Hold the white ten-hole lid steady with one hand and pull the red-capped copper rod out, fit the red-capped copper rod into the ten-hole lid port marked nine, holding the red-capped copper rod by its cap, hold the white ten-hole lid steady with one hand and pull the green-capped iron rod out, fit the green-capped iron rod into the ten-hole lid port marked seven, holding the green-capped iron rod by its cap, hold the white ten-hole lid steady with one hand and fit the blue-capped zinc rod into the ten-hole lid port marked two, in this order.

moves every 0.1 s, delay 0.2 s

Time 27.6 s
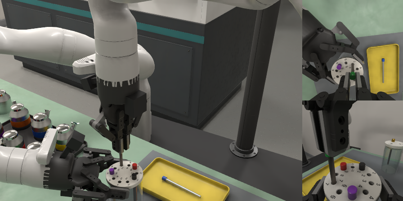C531 R487621376598517502502500400074e398562437 L484605381499600500566501575009e555532418

L501516500e495508508
L501509500499500498500e496505503
hold
hold
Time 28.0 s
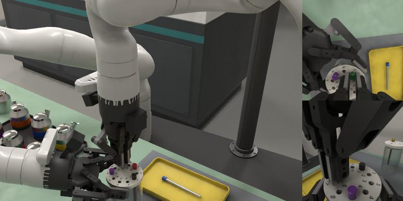C531 R487621376599517502502500400074e398562437 L484613381499600500566501575009e553535421

L501505500500500499510
L501503500500500499508
hold
hold
L500501499500500500500
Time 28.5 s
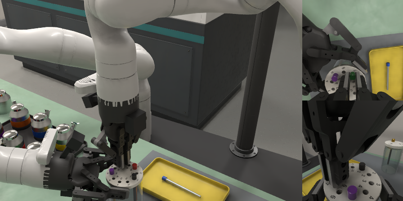C531 R487621376598517502502500400074e398562437 L484613381500600500566500575009e553535420

L500497499
L501486501
L503475503499499498507
L511478510495498494500
